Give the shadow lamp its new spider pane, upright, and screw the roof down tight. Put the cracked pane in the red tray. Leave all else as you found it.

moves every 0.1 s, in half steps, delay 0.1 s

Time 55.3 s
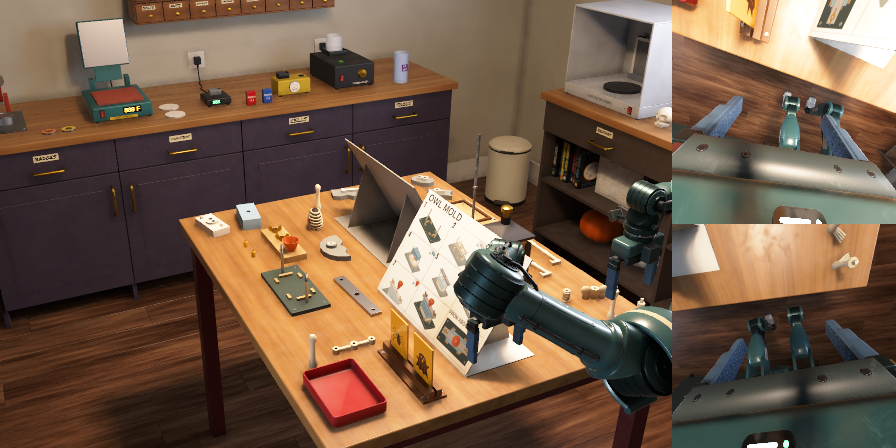C526 R658713606501600500586499552110e726671637 L578726568500600501586500552110e557647500

hold
R500496500 L500496500
R500484500e500484500 L500484500e500484500
R500468500e500466500 L500468500e500466500
R500456500e500456500 L500456500e500456500
R500446500e498452499 L500446500e501454498
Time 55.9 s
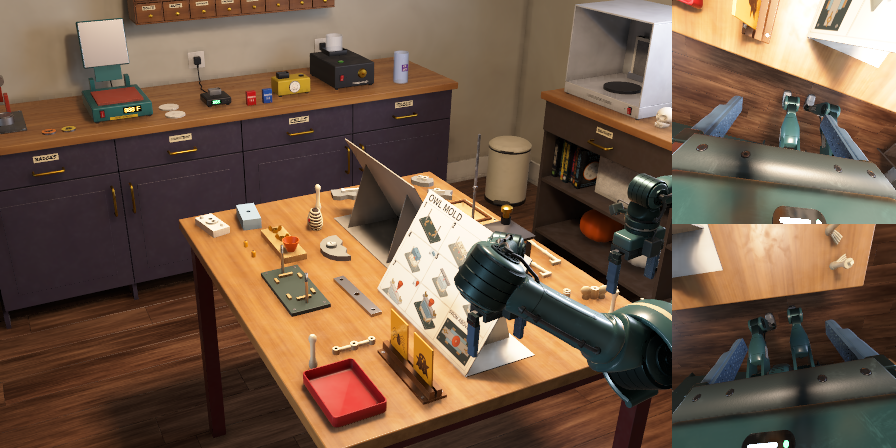C526 R658707606501600500586499552110e726665637 L578720568500600501586500552110e557641500

R500448500e498454499 L500448500e501456498
R500454500e500456500 L500454500e501456498
R500460500e500460500 L500460500e500458500
R500462500e500460500 L500462500e499460502
R500458500e500458500 L500458500e500458500
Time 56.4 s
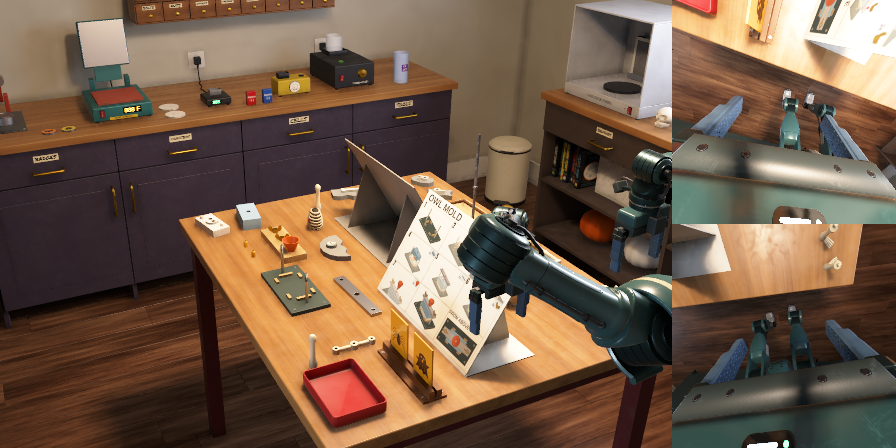C526 R658694606500600500586499552110e726653637 L578707568500600501586500552110e557629500

R500460500e500458500 L500460500e500458500
R500466500e500462500 L500466500e500460503
R500480500e502472501 L500478500e498468506
hold
L500500500
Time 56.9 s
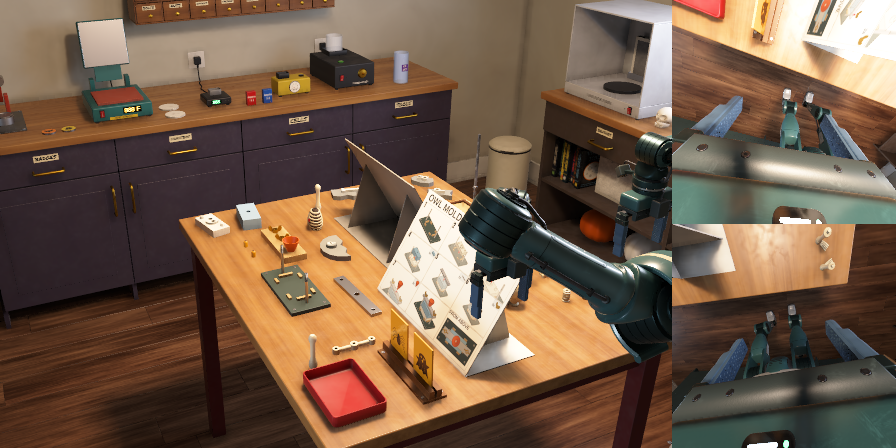C526 R658687606500600500586499552110e726644637 L578700568500600501586500552110e557620500

R500498500
hold
hold
hold
B502503502
B506508505
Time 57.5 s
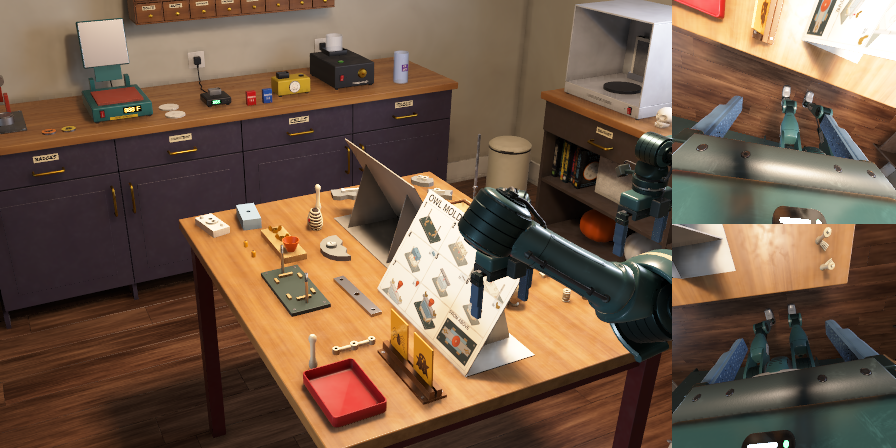C526 R658687606501600500586499552110e726644637 L578700568500600501586500552110e557620500

B510513508
B513517510
B516521513
B518524516
B520527518
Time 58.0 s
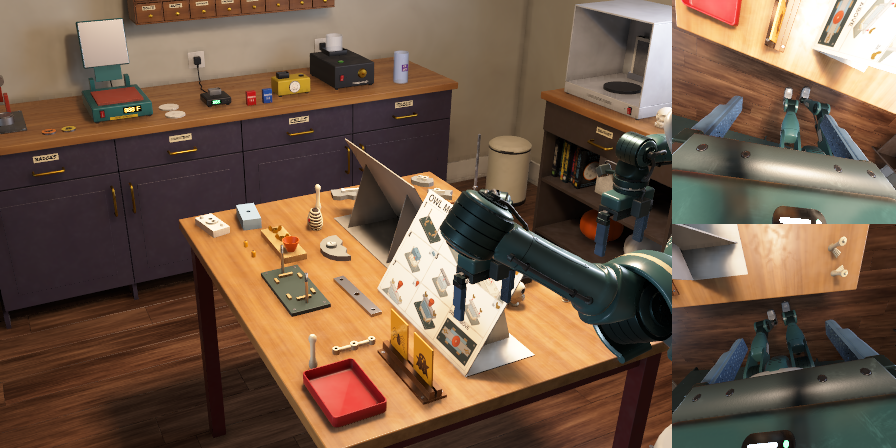C526 R644687607500600500584500555110e708644640 L566700566500600501584500555110e545620496

B523531519
B525534520
B526536522
B527537523
B528538524
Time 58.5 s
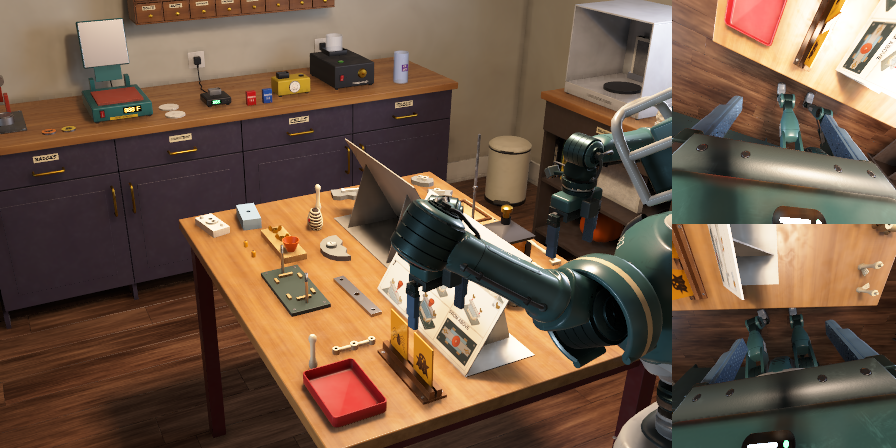C526 R616687605501600500579499561110e676644644 L541700558500600501579500561110e525620487

B528538524
B528538524
B528537524
B527537523
B525535521
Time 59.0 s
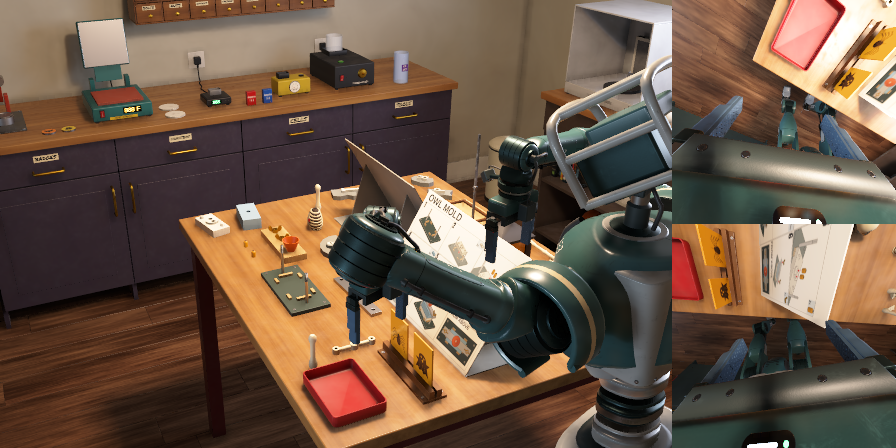C526 R583687601501600500573499568110e640644645 L512700548500600501573500568110e503621475

B524533520
B523530519
B520526517
B517523515
B514519512
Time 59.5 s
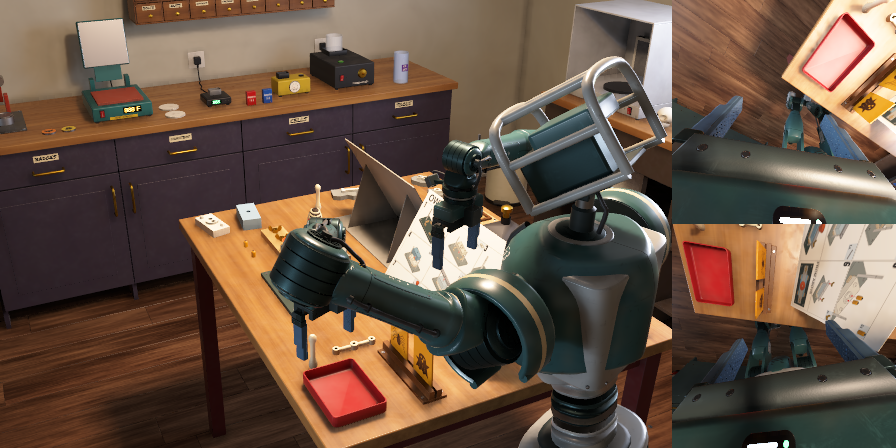C526 R556687596501600500568499573110e612644643 L490700537500600501568500573110e487621465

B511515509
B508511507
B505506504
hold
hold
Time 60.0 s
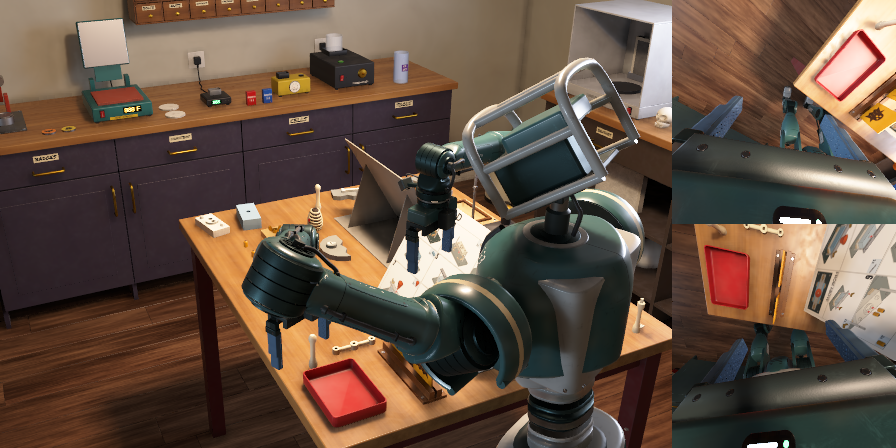C526 R547687593501600501566499575110e603644643 L482700533500600501566499575110e482621461

hold
hold
hold
E496501
E477506
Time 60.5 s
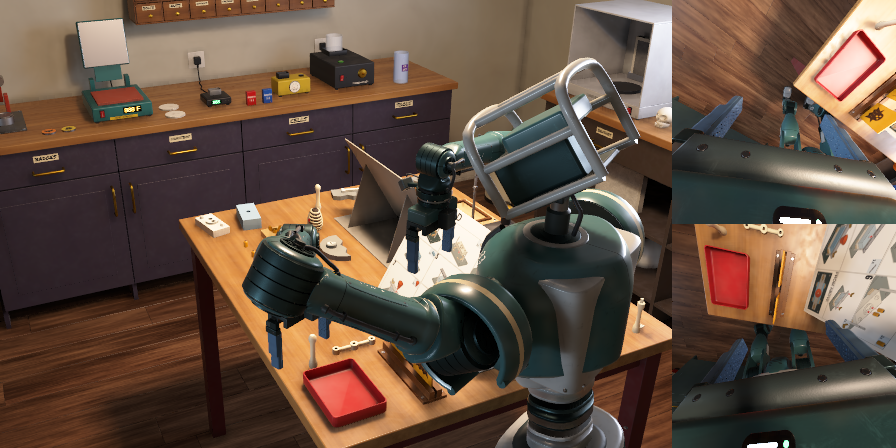C526 R547687593500600500566499575110e603644643 L482700533500600501566500575110e482620461

E447514
E413524
E387531
E374534
E379533
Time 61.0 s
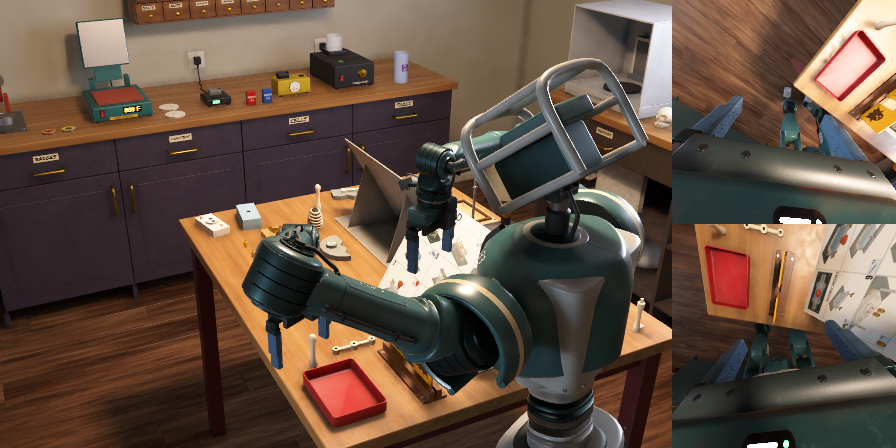C526 R547687593500600500566499575110e603644643 L482700533500600501566500575110e482620461

E400527
E435518
hold
hold
hold
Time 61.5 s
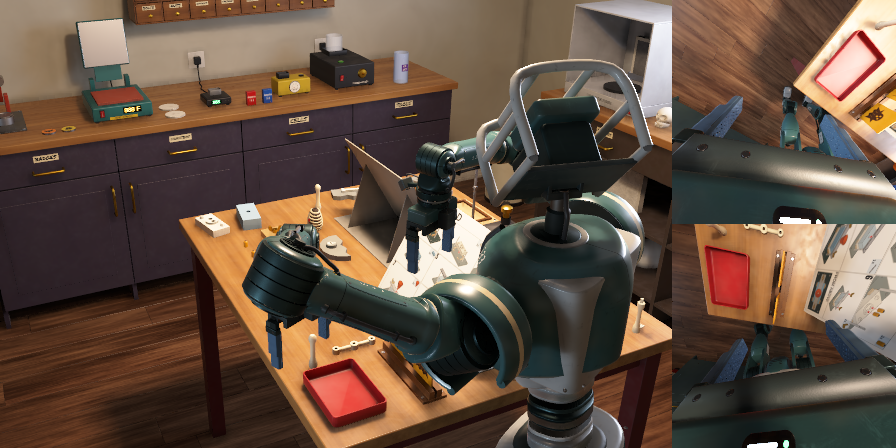C526 R547687593500600500566499575110e603644643 L482700533500600501566500575110e482620461

hold
hold
hold
R506500509500514500460 L490500490500498500500
R512500523500532500460 L476500477500494500500
R522500537500552500460 L461498460500490500500
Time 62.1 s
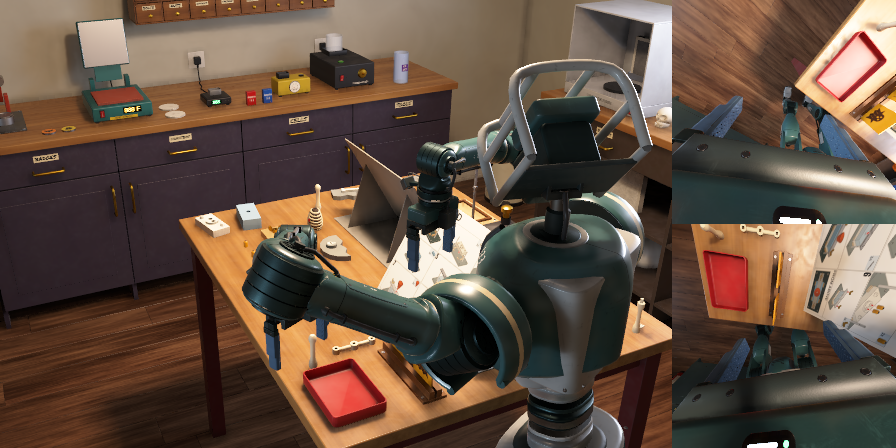C526 R548687595500600500571499570100e604644643 L481700531500600501565500576110e482621460

R528500548500570500460 L447498447500488500500
R532498555500578500460 L438498439500486500500
R534498557500582500500e566500504 L433500436500484500500
R534498557500584498500e565498502 L433500434500484500500
R532498559502584498500e559498499 L433498434498484502500
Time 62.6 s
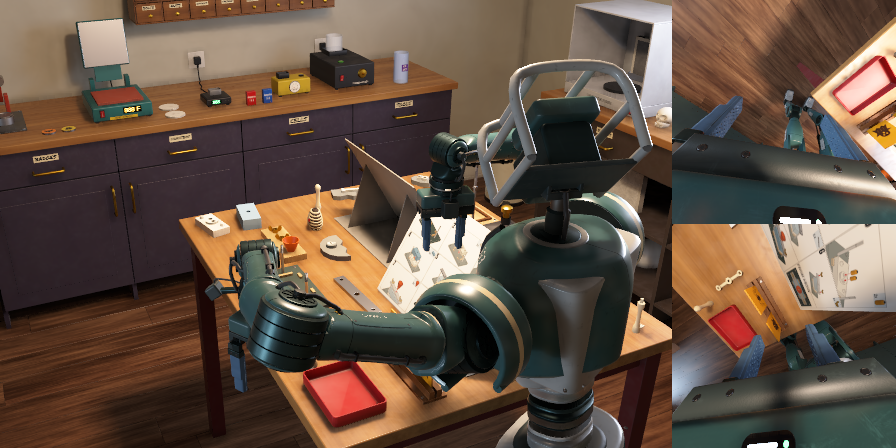C526 R557686610500600500600500501050e623645645 L463700514500600502554499584110e485633443

R532498559502584500500 L437498437498486502500
R533496561500586500500 L443498444500488502500
R534496559500584500500 L459498460500490502500
R534498559502584500500 L470500474
R535498560502584498500 L486500487498496500500
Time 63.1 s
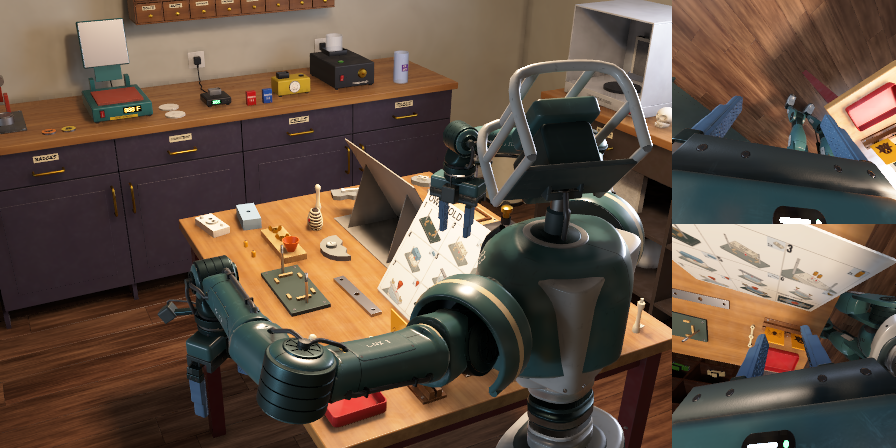C526 R565686624500600500576500435046e635647644 L451699502499600501545499589110e487641436

R535498560500584498500
R534498559500584500500e541504489
R534500559502584500500e539504489
R534500559502584500500e537506489
R534500559502586500500
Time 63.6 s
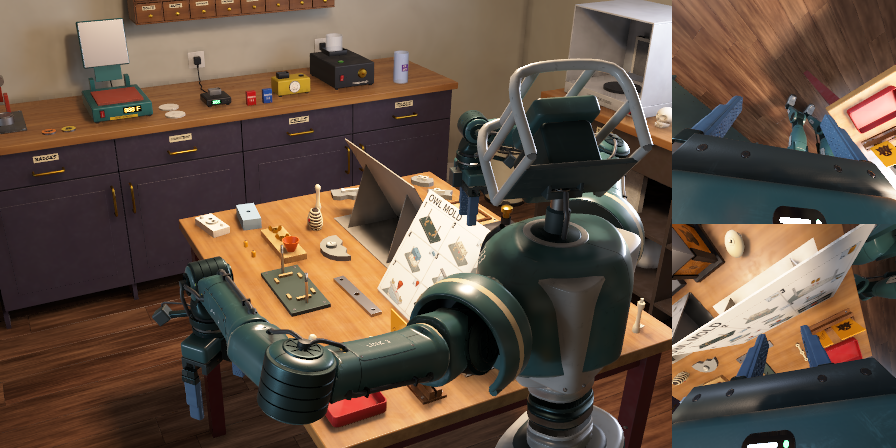C526 R574685640500600500507500400046e646649642 L450699501500600501544500590110e487641435

R533500561502586500500
R534502559500584500500
R535504560500584500500
R534506559502584498500
R534506559502584498500
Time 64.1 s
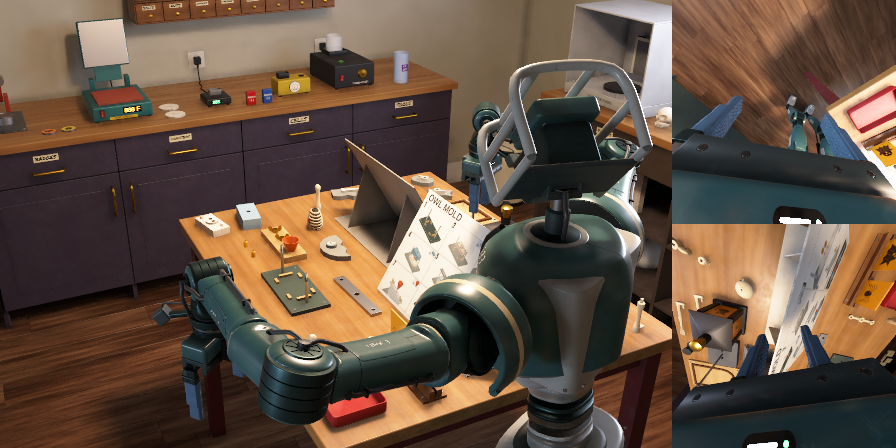C526 R583686657500600500433500425046e653652639 L450699501500600501544500590110e487641435

R534506557502584500500
R534508559502584500500
R534510559502584500500
R534512559502584500500
R534514559502584500500e505498497
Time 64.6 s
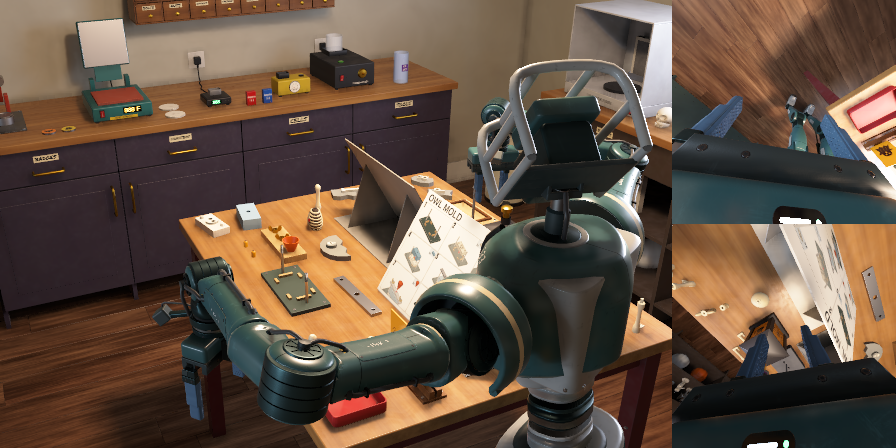C526 R593688674500600500400500503046e656654638 L450699501500600501544500590110e487641435

R535514560502584500500e500496500
R534516557502584500500e498500502
R534520557502584500500e493502505
R534522559502584500500e491500504
R535524560502584500500
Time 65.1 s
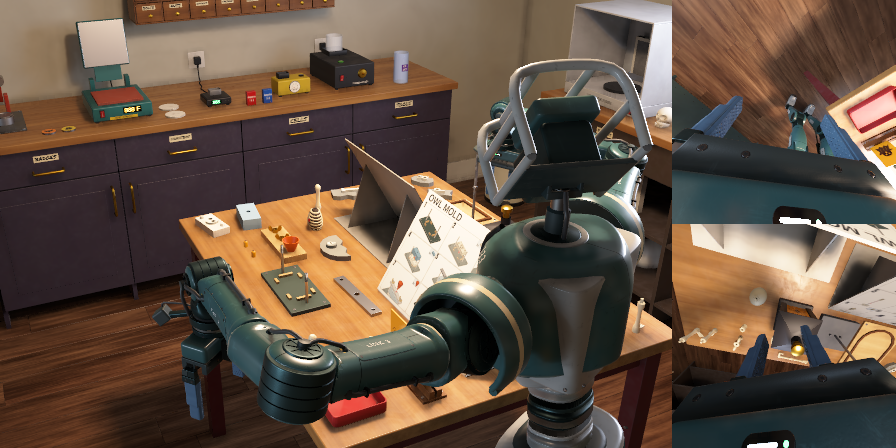C526 R601693689500600500427500568046e656654638 L450699501500600501544500590110e487641435

R532524557502582500500
R532526555502580498500
R529526550502572498500
R522520537502556500500
R514514523502536500500
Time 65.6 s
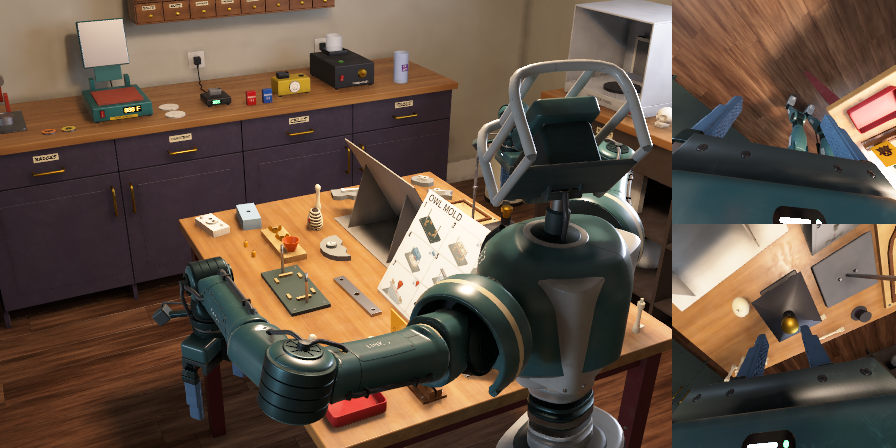C526 R610700704500600500495500600046e651655640 L450699501500600501544500590110e487641435

R506506511500516500500
R501502504500504500500
R500500500
hold
R500502500500500500494
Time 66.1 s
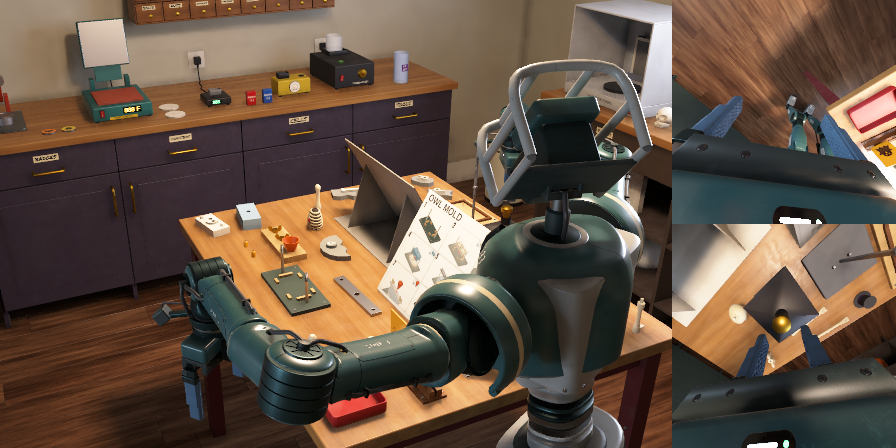C526 R611701705500600500503500600046e650655641 L450699501500600501544500590110e487641435

R496514497
R493530495
R494546497
R498552498
R498546498
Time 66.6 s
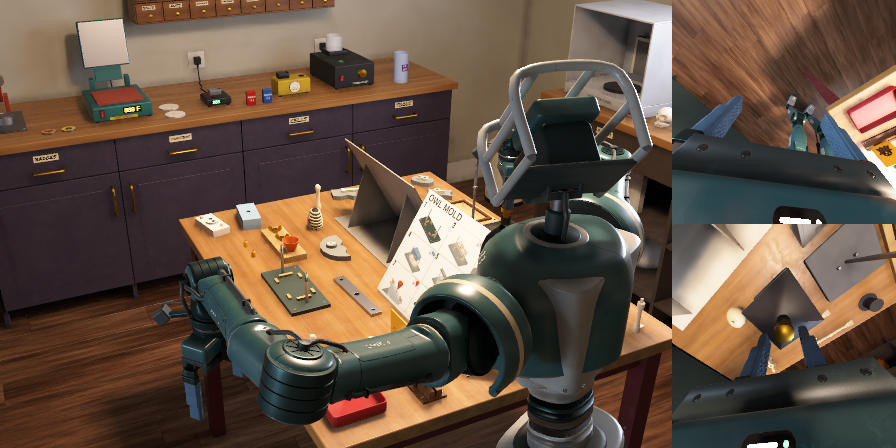C526 R610708705500600500503500600040e650656641 L450699501500600501544500590110e487641435

R500534500
R500518500
hold
hold
hold
hold
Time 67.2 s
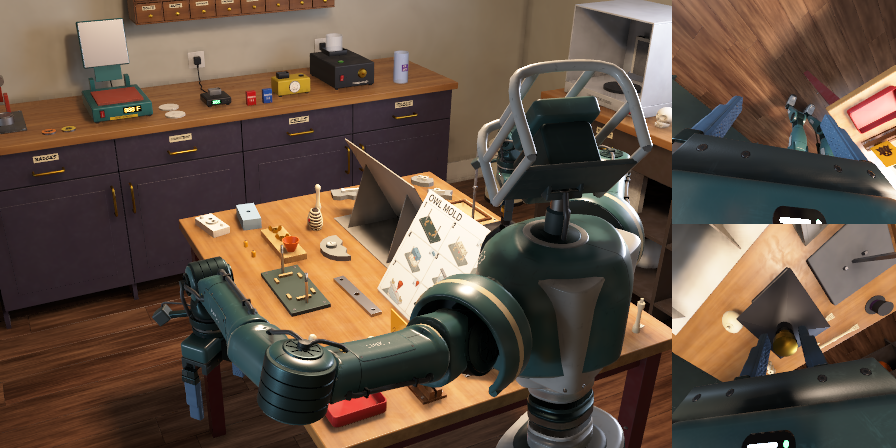C526 R610714705500600500503500600040e651658641 L450699501500600501544500590110e487641435

hold
R502500500
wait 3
R500500500500488500460
R500500500500470500500
R500500500498438500500
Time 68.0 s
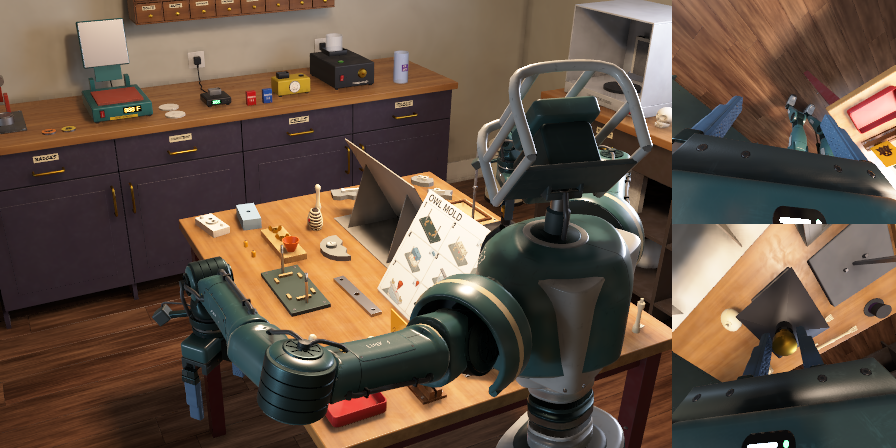C526 R610714705500600501493499600030e651658641 L450699501500600501544500590110e487641435

R500498498498408500500e500494498
R500500500498394500500
R500500498498392500500
R500500498498392498500
R500500498496390497500
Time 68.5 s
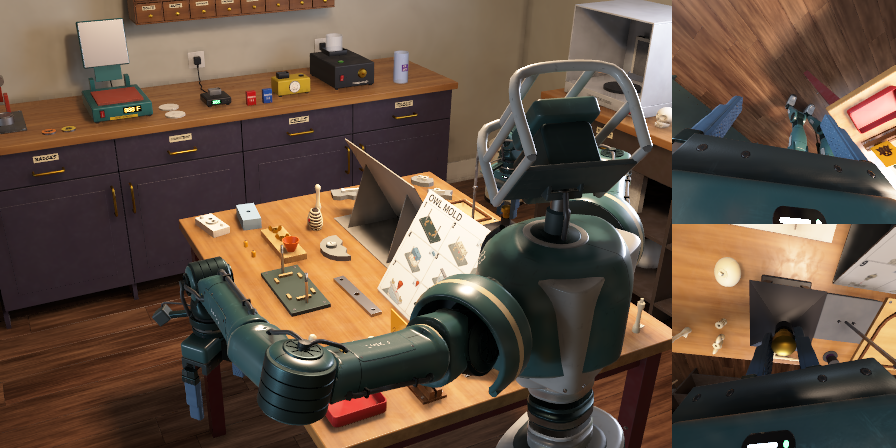C526 R610714705500600501421499562029e651658641 L450699501500600501544500590110e487641435

R500500498496390497500
R500500498496390497500
R500500498496390497500
R500500498498390498500e496492501
R500500498498392498500
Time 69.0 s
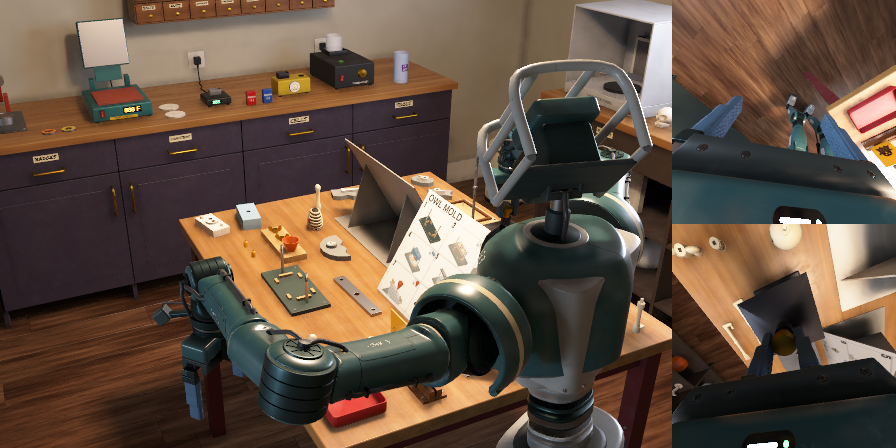C526 R610714705499600500411499455029e651658641 L450699501500600501544500590110e487641435

R500500498498392498500
R500500498498392498500
R500500498498392498500
R500500498498392498500
R500500498498390498500
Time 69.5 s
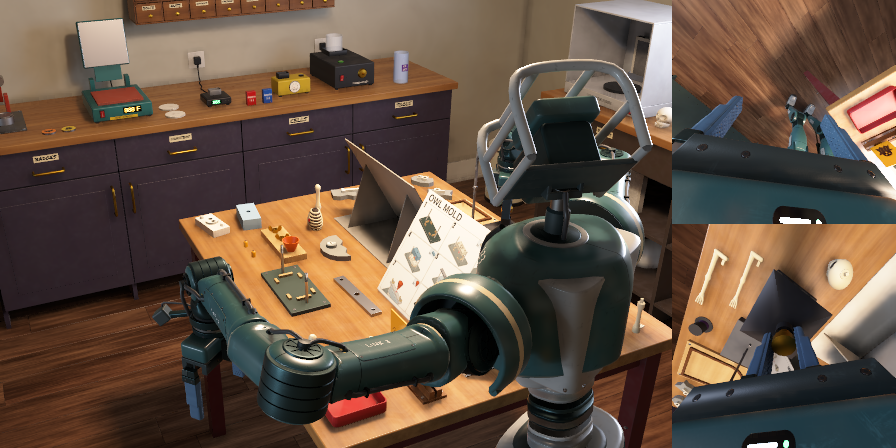C526 R610714705500600500490500400029e651658641 L450699501500600501544500590110e487641435

R500500498498390500500
R500500498496392499500
R500498498496390497500
R500498498496392497500
R500496500496392497500e494494501
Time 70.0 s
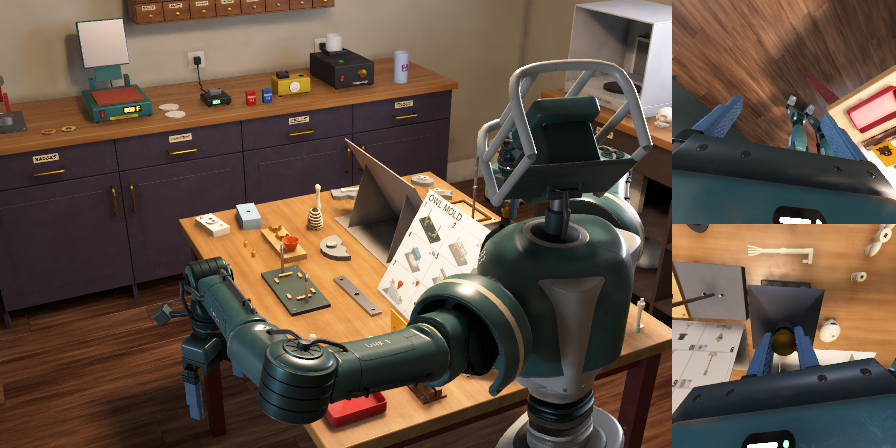C526 R610714705500600501573501432029e651659641 L450699501500600501544500590110e487641435

R500496500496390497500
R500494500496392497500
R500494500496398497500
R500494500498436498500
R500494500500476498500
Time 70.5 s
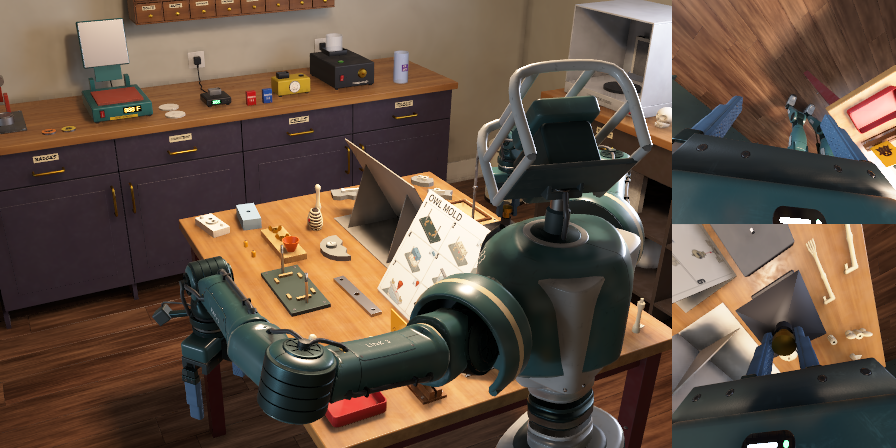C526 R610714705500600500598500521029e651659641 L450699501500600500544500590110e487641435

hold
hold
R500498498500500500500
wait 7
R500498500500502500510
R500496500500512498500
R500496500502528498500
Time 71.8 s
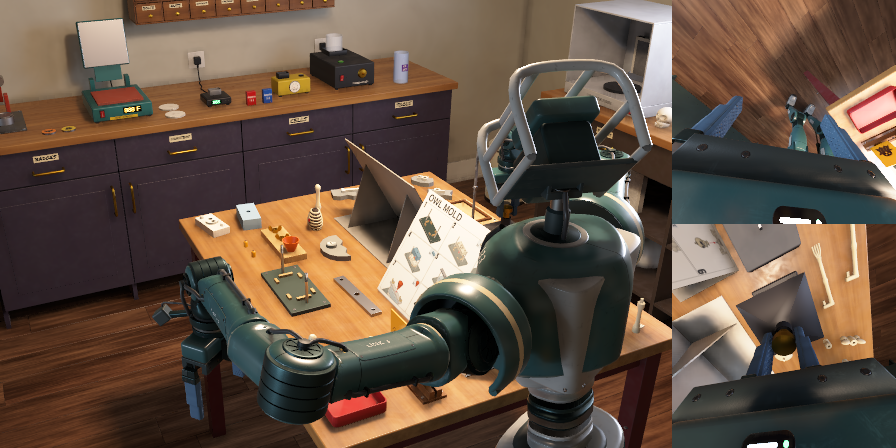C526 R610714705500600500597500525032e651659641 L450699501500600501544500590110e487641435

R500498500502562500500
R502500500502594500500
R502500500502608500500
R500500500502612500500
R500502500502612500500
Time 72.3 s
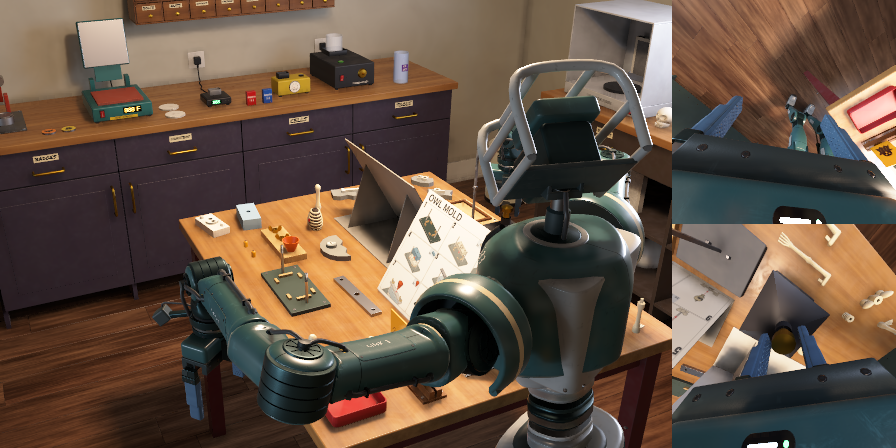C526 R610713705500600500588500452039e651659641 L450699501500600501544500590110e487641435

R500502500502612500500
R500500500502610500500e500494498
R500500500502612500500
R500500500504610501500
R500502500504612501500
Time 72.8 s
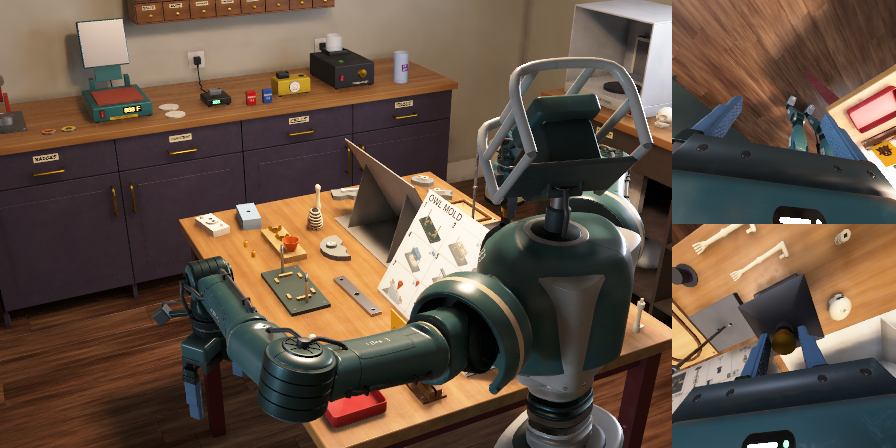C526 R610713705501600500513500401039e650658641 L450699501500600501544500590110e487640435

R500500500502612502500
R500500500502612502500
R500500500502612500500
R500500500502612500500
R500500500502610500500e500494500 Le502500500
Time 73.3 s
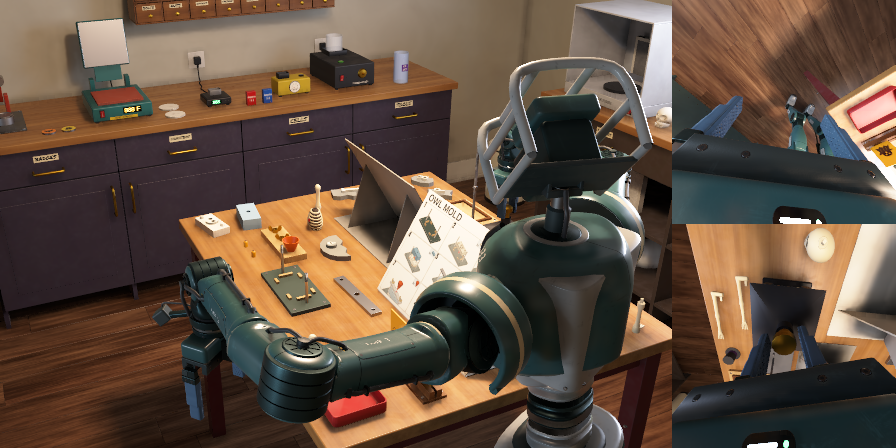C526 R610714705500600500415500447039e651659641 L450699501500600501544500590110e487640435

R500500500502612500500
R500500500502610500500
R500502498502612500500
R500502500502612500500
R500500500502612500500
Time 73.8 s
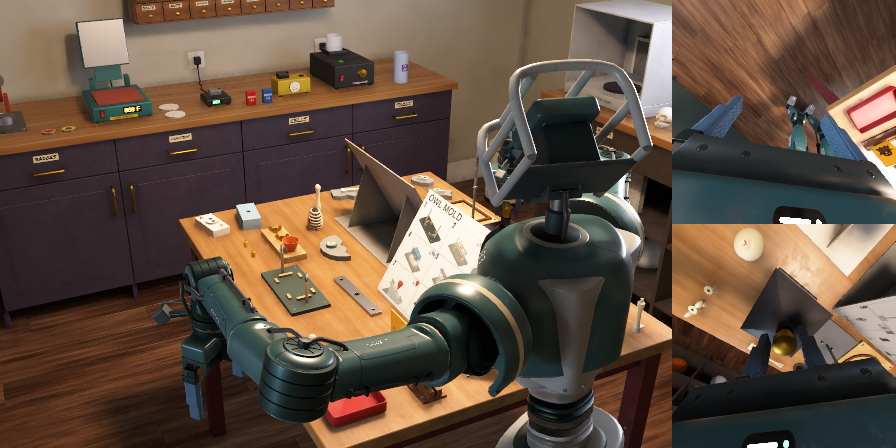C526 R610714705500600500407500537039e651659641 L450699501500600501544500590110e487640435

R500500500502612500500
R500500500502612500500
R500500500502612500500e498494500
R500500500502612500500
R500500500502612500500
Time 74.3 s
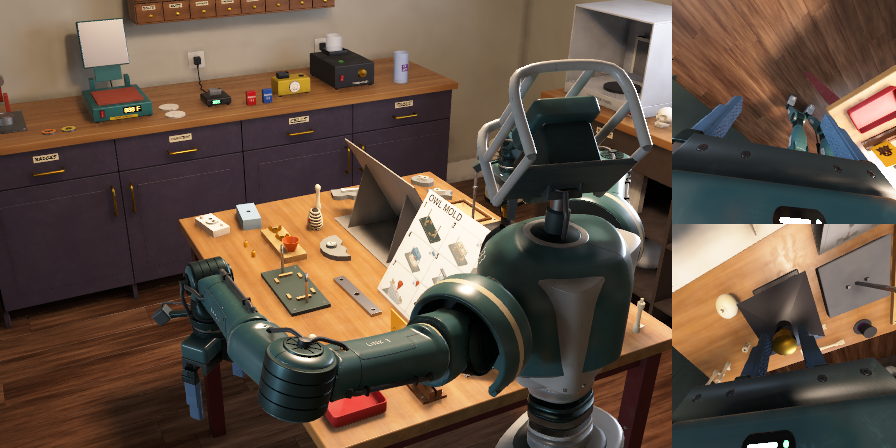C526 R610714705501600500497500600039e651658641 L450699501500600501544500590110e487640435

R500502500502602500500
R500500500502564500500
R500500500500524500500
hold
hold
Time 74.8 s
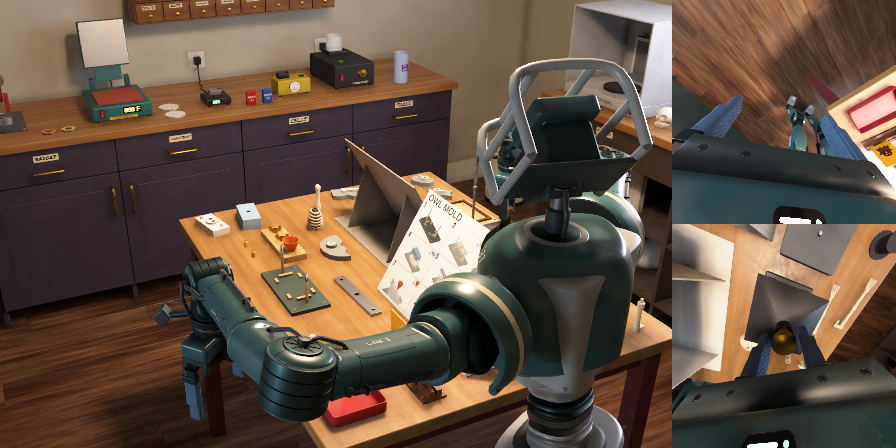C526 R610714705501600500554500584039e651659641 L450699501500600501544500590110e487640435

R500500500500486500461
R500500500500470500500
R500500500500442500500
R500500500498412500500
R500500500498398500500
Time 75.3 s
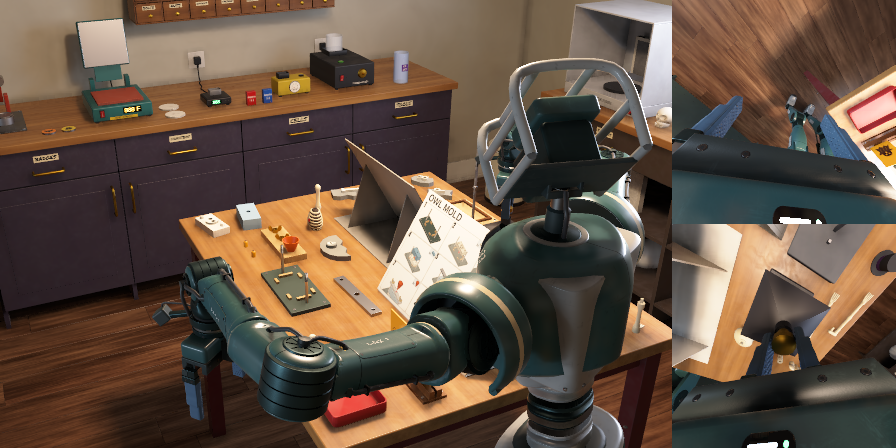C526 R610714705501600500533499594029e651659641 L450699501500600501544500590110e487640435

R500500500498396500500
R500500500496396499500e498494502 Le500500502
R500500498496396499500
R500500498496398497500
R500500498496394497500
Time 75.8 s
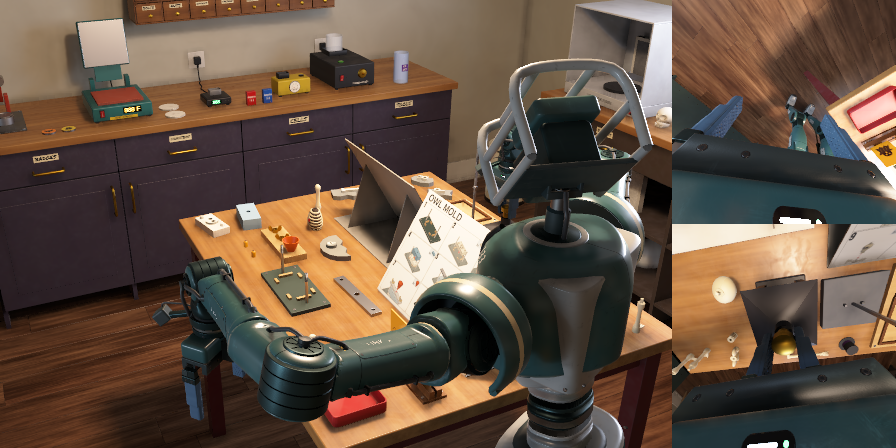C526 R610714705500600501435499576029e651659641 L450699501500600501544500590110e487640435

R500500498496394497500
R500500498496398497500
R500500498496396497500
R500500498496396497500
R500500498498396498500
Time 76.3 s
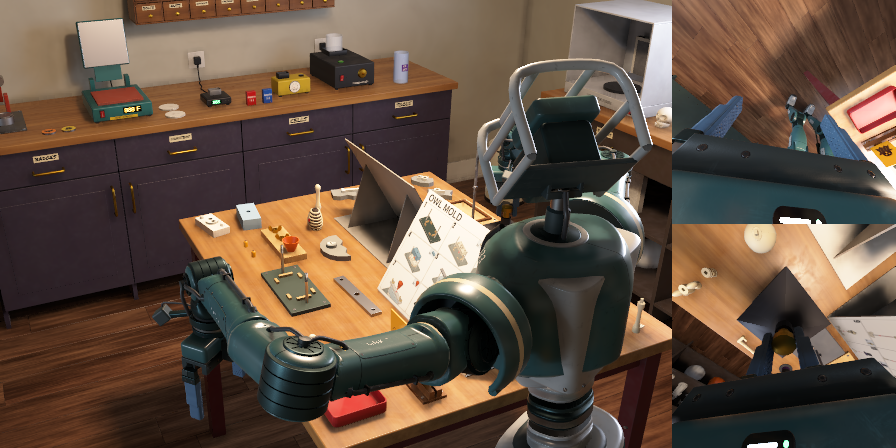C526 R610714705499600500401499489029e651659641 L450699501500600501544500590110e487640435

R502500498498396498500e498494500
R502500498498396498500 Le498506502
R502500498498396498500
R502500498498396498500
R502500498498396498500
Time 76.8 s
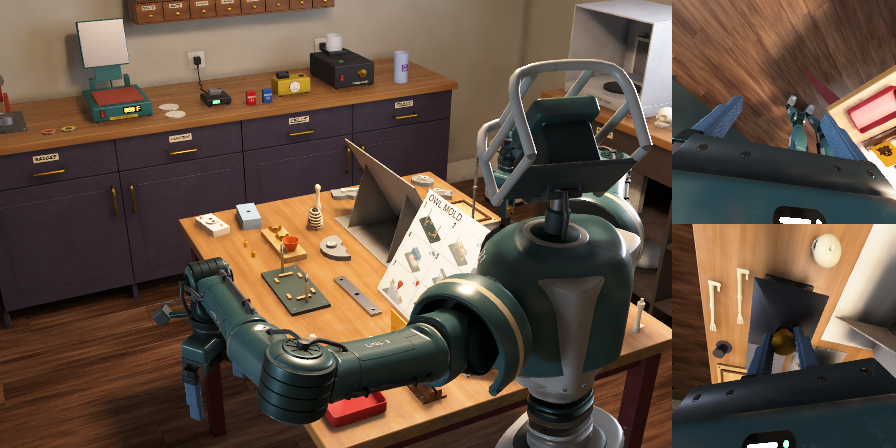C526 R610714705499600500445500416029e651659641 L450700501500600500544500590110e487641435

R502500498498396498500e498494500
R502500498498398498500
R502500498498398498500
R502500498496398497500
R502498500496396497500
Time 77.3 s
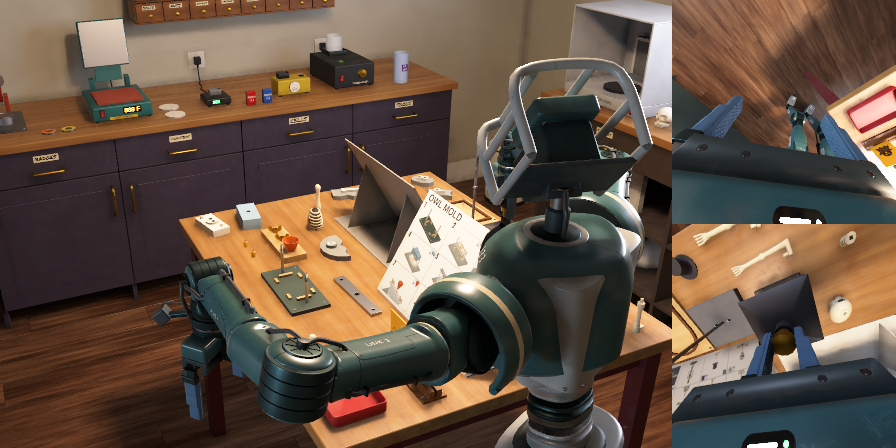C526 R610714705500600501546501411029e651659641 L450699501500600501544500590110e487641435

R502498500496396497500
R502496500496396497500
R502496500496396497500
R502494500498394498500
R502494500498404498500
